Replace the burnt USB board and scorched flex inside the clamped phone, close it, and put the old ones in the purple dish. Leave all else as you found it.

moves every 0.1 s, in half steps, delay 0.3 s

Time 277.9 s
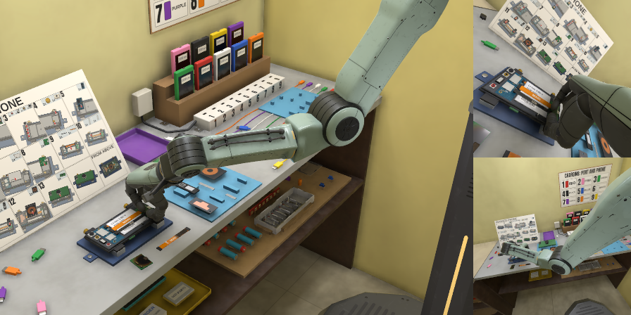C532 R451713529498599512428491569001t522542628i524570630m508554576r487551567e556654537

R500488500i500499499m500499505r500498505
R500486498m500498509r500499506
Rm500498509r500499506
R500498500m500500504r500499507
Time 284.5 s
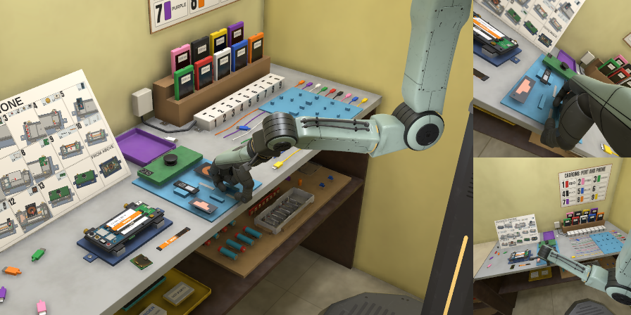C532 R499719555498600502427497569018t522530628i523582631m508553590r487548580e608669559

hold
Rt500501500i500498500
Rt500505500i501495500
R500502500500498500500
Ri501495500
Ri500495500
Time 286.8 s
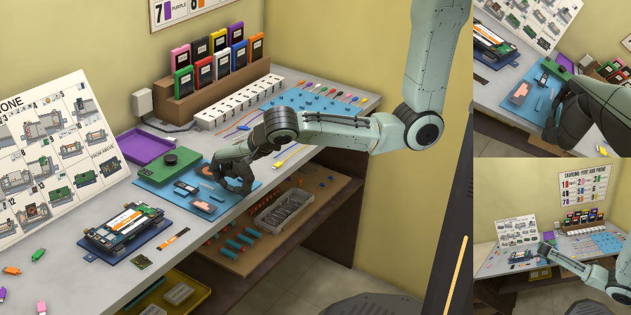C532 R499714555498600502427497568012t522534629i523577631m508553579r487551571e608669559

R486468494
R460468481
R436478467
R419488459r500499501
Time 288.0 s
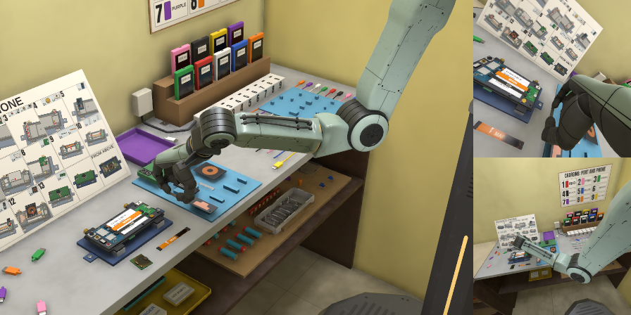C532 R461707536499600502427498569012t523534629i524577631m508553579r487551570e567661545

R470516484
R488512494
hold
Rt500503498r500501499
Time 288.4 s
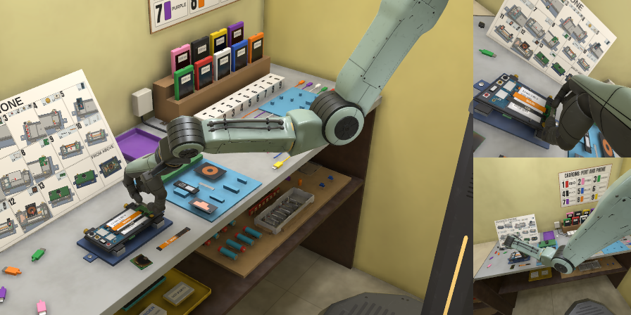C532 R448710530499600501427498569012t523534629i524577631m508554576r487551568e556654540

Rt499502499i500497499r499500500
Rt499501499m500500502r500499502
R500506500498498500500m500499504r500498503
R502510502496498502500t500501499r500499503
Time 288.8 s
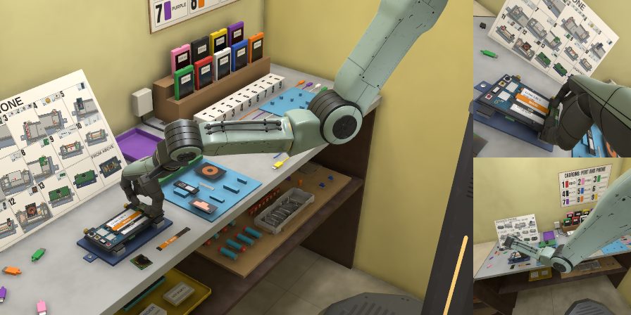C532 R448710530498600501427498569012t522534629i523577631m508554576r486552568e556654540

R502510502m500500503r500499502
R500508500i500498499m500500501r500500501
Rt500501500i500499500m500500499r500500499
Rt500499500i500501500m500500499r500500499
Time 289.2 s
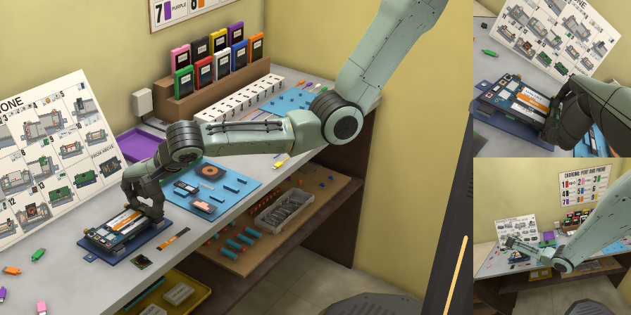C532 R448712530497600499427499568012t522534629i523577631m508553580r486550571e557655541

Ri500502500
Rt500498500
Rt500497500i499504500m500499503r500499503
Rt500498500m500499506r500499506
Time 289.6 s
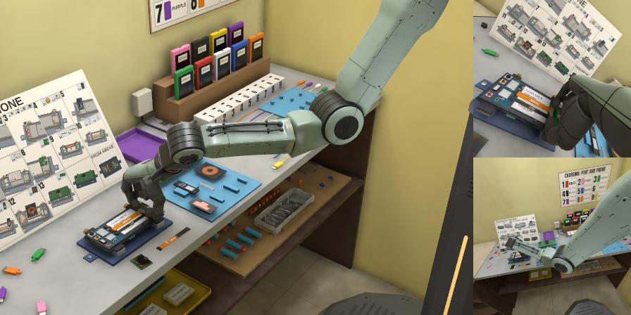C532 R448712530497600499427498568013t522533629i523578631m508553580r486550570e557655541

Rm500500507r500499507
Ri500501500m500500506r500500505
R500492500r500500503
R500486502m500500502r500500502
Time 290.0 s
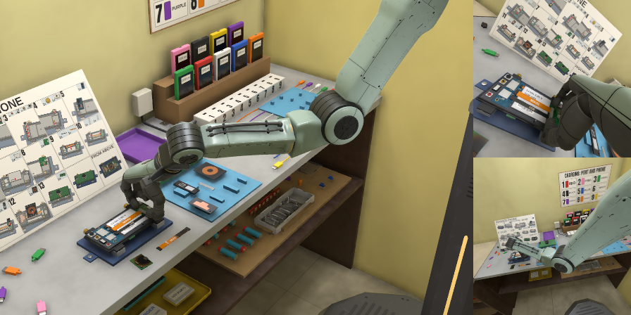C532 R448712530497600499427498568017t522531629i523581631m508552584r486549575e557655541

R494486512506500504500
R486490522512500510500
R484492526514500512500
R486492524514502512500
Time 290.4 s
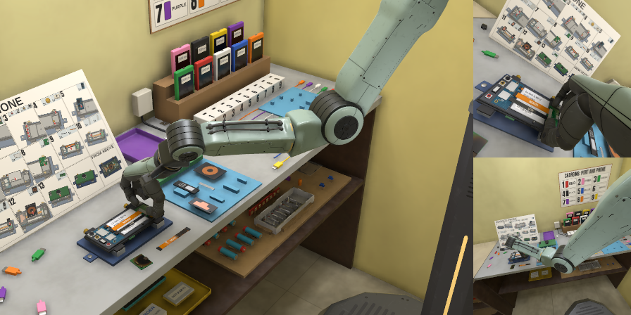C532 R448710531496600501427496568017t522531629i523582631m508552589r486549579e557655541

R492494514
hold
hold
hold
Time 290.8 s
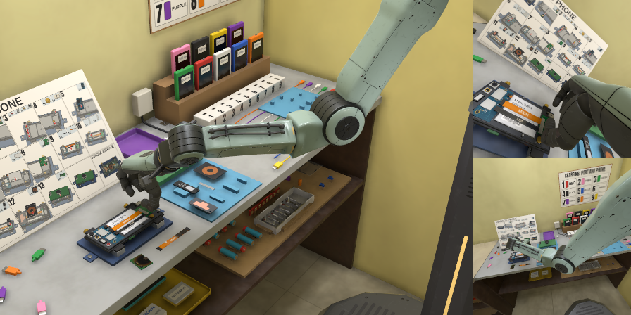C532 R444708536488599510428485568017t522531629i523582631m508552589r486549579e557655541

R494506494502500500500
R490512490
R492512492502500500500
R498512498
R502512500
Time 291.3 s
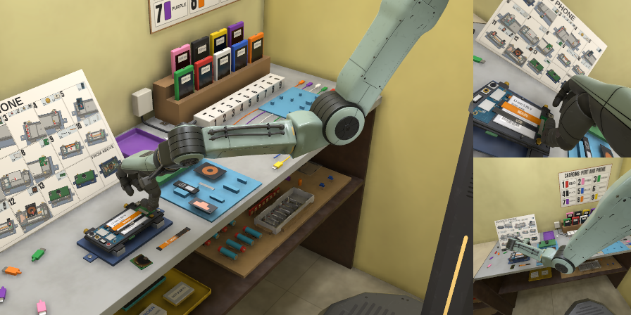C532 R444709535488599511428484568017t522531629i523582631m508552589r486549579e556654540

R504516500
R504522500
R504528498
R504528500t501497503
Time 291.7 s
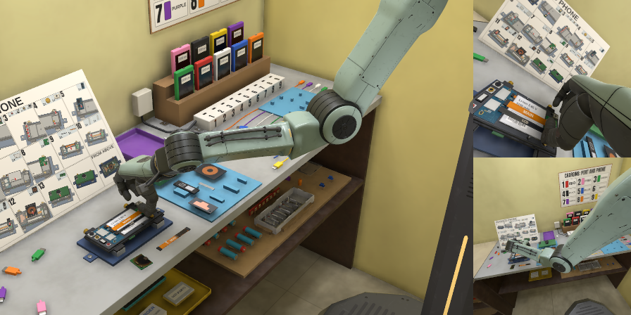C532 R443711534488599511428484568016t522532628i523582631m508552589r486549579e555654540

hold
Rt502495505
R502522504t502494505
R500516504t503494506
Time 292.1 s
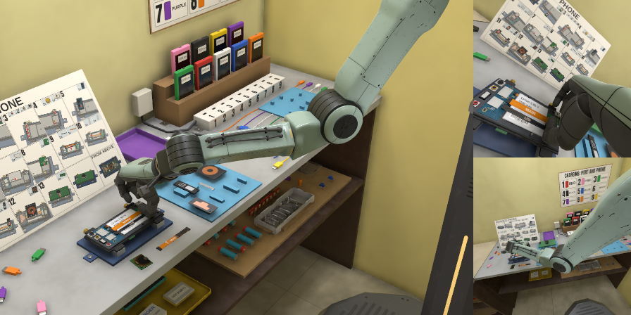C532 R443712534488599510428484568014t521534626i523582631m508552589r486549579e555654540

R500508506t503493506
R498502506t503493506
R498498506
R504490508t502495503
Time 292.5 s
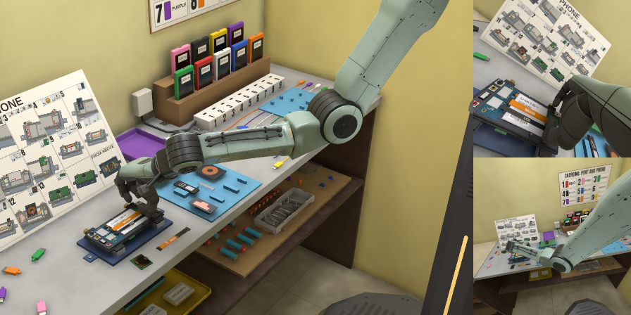C532 R443712534489599510428485568015t521533627i523582631m508552589r486549579e555654540

R512486510
R510488506t499501499
Rt498504497
hold
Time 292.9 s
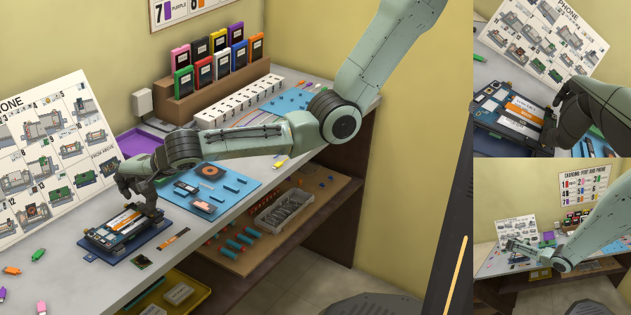C532 R443710536489599511428484568021t524527632i523582631m508552589r486549579e557655541

Rt499503498
R502498502t500499499i500502500
R514494512498500498500t500495499i499506499
R528492526t500492500i499507500
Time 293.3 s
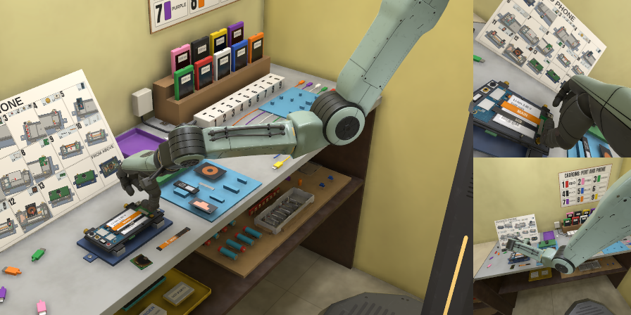C532 R444709536488599511428484568018t522530630i523582631m508552589r486549579e557655541

R549494541496498496500
R567496553496498496500
R579498563496500494500i500501500
R583500565496500494500
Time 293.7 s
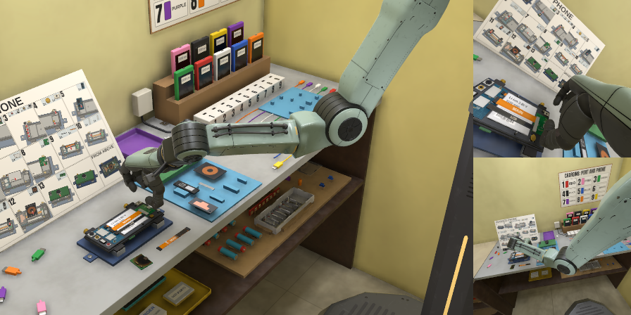C532 R449707540490599510428486568026t522525629i522588630m508552589r486549579e563659545

R583502567496500494500
R581506567496498494500
R575516561496498494500
R565526551496500494500
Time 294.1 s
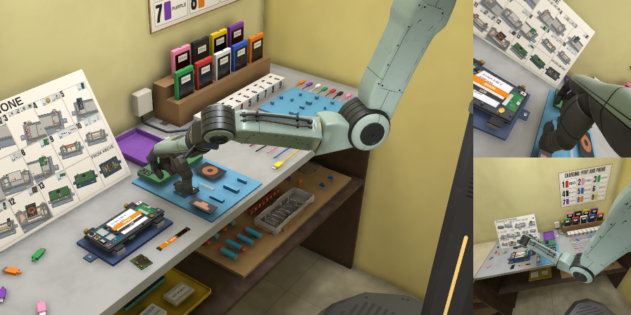C532 R467707554493600506427491567029t522523629i522589631m508552589r486549579e581666553

R540534531
R516538514500500496500
R502524502
R500508500
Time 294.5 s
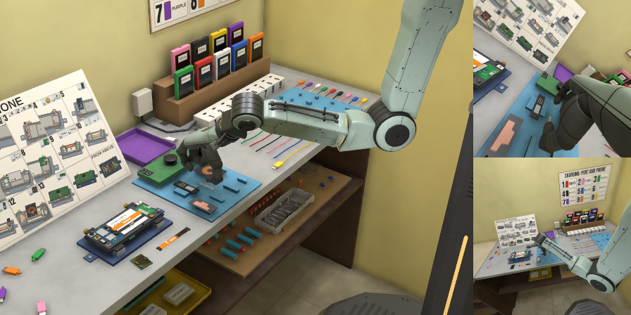C532 R482711566497600503426496567029t522523629i522590631m508552589r486549579e595668557

R500500500
hold
R500502500
R500508498
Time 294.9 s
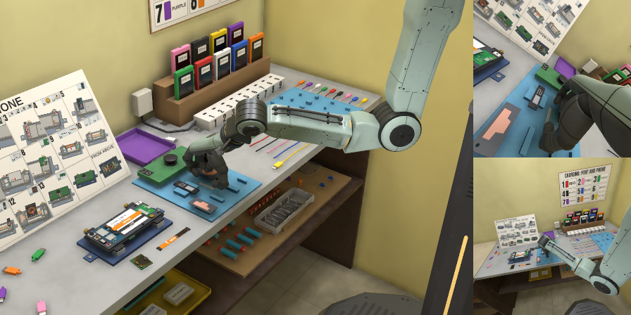C532 R483715567498600503426497567029t522523629i522590631m508552589r486549579e595668557

R502514498498502500500
R502516500
R502512500
R500510500
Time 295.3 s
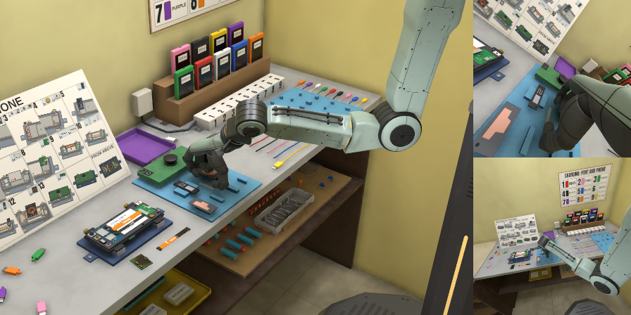C532 R483716566498600503426497567029t522523629i522590631m508552589r486549579e595668557

R500508500
R500504500
hold
Rt500503500i500497500
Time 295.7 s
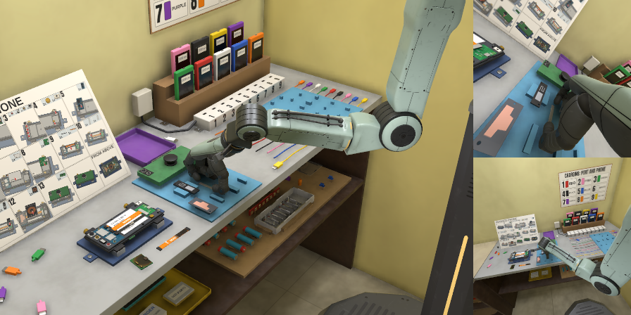C532 R483719566498600502426497567029t522523629i522590631m508552589r486549579e595668557

R500502500t500505500i500496500
Rt500504500i501495500
Rt500505500i501495500
Rt500500499i500499500
Rt500502499i500497499m500500499r500500499
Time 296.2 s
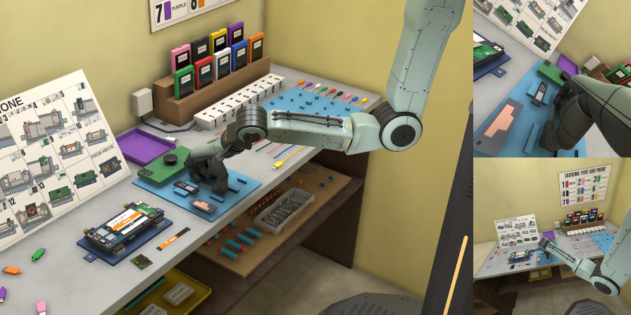C532 R483719566498600502426497567024t522526629i522586631m508552589r486549579e595668557

Rt500504498i500495498m500500496r500500496
Rt500505499i501495498
Rt500506499i501494498m500500496r500500496
Rm500500496r500500497
R500500500m500500496r500500497
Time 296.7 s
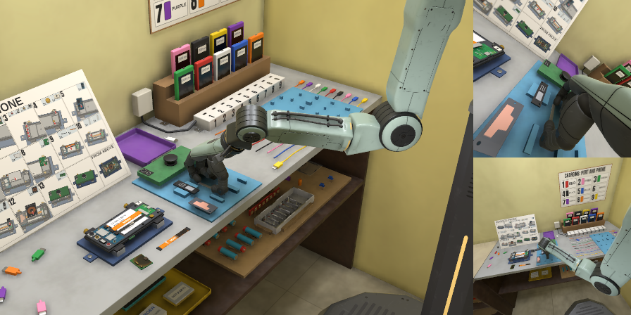C532 R483719566498600502426497567024t522526629i522586631m508552587r486549577e595668557

R500494500m500500496r500501497
R500488500
R500482500m500500496r500501497
R500478500
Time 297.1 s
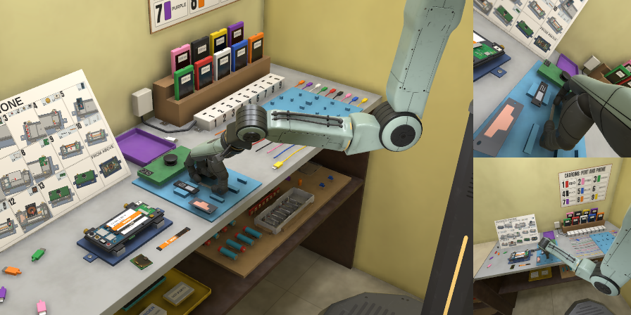C532 R483719566498600502426497567024t522526629i522586630m508552581r486549572e595668557

R500478500m500501497r500501497
R500484500
hold
Rm500501499r500501499
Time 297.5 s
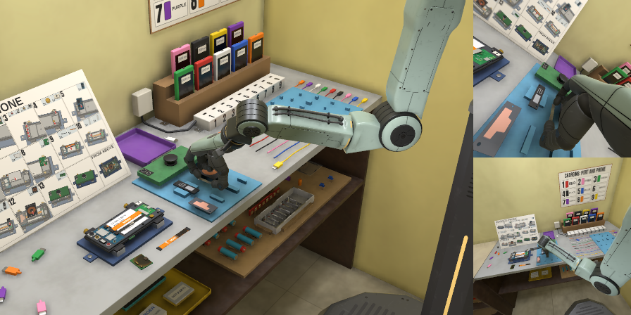C532 R483715566498600502426497567024t522526629i522586630m508553577r486550569e595668557

hold
hold
R496484498
R492468492
R474468472
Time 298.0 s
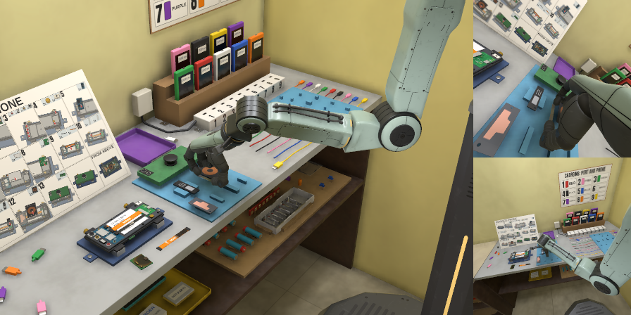C532 R483714566498600502426497567025t522526629i522586630m508554575r486551567e595668557

R455476453
R441488439500500500500
R435496433
R435498431500500502500
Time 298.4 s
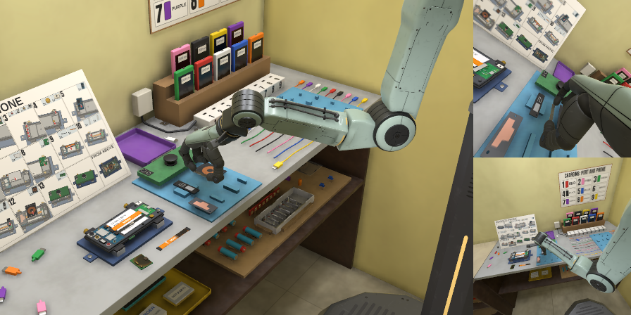C532 R479708562498600502426497567025t522526629i522586630m508554575r486551567e591668556

R435498429
R435498429
R435498431498502502500
R435500433
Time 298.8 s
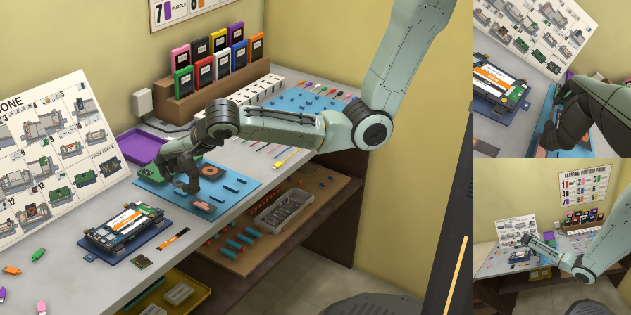C532 R463707545497600502426496568025t522526629i522586630m508554575r486551567e572663549

R435500431
R435498431
R435498433
R443500439
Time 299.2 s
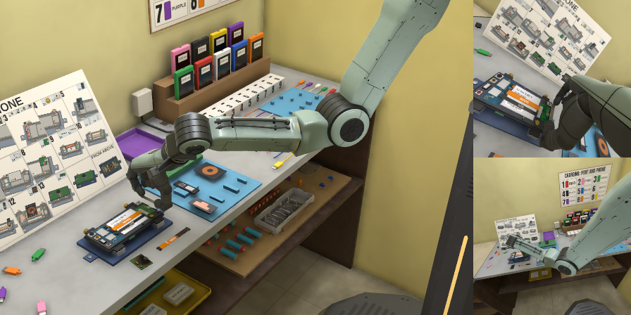C532 R448707529497600502427496568025t522526629i522586630m508554575r486551567e556655540

R451504449
R465510462498500502500
R480514478
R490512492
